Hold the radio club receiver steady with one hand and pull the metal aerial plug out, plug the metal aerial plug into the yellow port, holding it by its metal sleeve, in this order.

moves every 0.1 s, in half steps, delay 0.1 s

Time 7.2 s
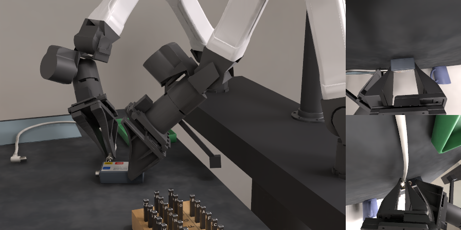C517 R471602504530572437593462501011 L484603484429570500499499400050

hold
hold
hold
R500500488500498500500
R503498481
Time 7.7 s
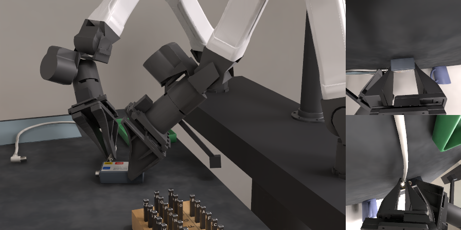C517 R471602504530572437593462501011 L484603484429570500499499400050

R503496481500496500500
R505498484
R502500489
R500500488
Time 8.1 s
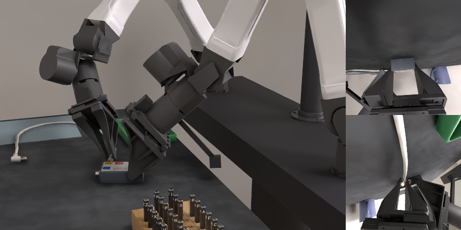C517 R472602501531572438593462502011 L484603484429570500499499400050

R500500488
hold
R499496487496498502500
hold
R499496483495498504500 L549548491495504475500
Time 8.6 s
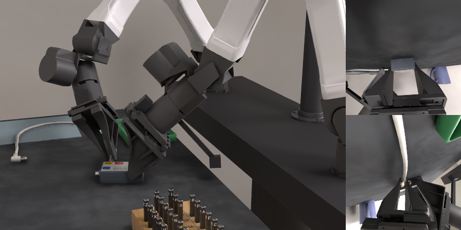C517 R472602501531572438592462502011 L484603484429570500499499400050

R496486459485494509500 L546544525506514480500
R491476430471490515500 L542536561518524480500
R486464400460484521500 L540524593530534484500
R483450372448480528500 L538512625540546486500
R482432345437476535500 L538500654550556490500
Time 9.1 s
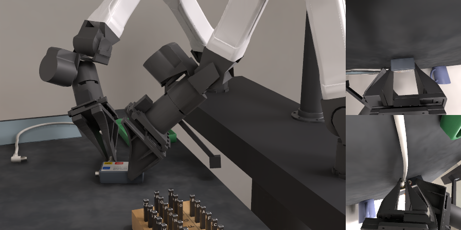C517 R472602499531571437593463503011 L484603485429570502498500400050

R482418323426472540500 L539488681557564489500
R482414319425470542500 L540486684559566491500
R482420330430472541500 L539488674556562491500
R481444375450480529500 L541506624539546487500
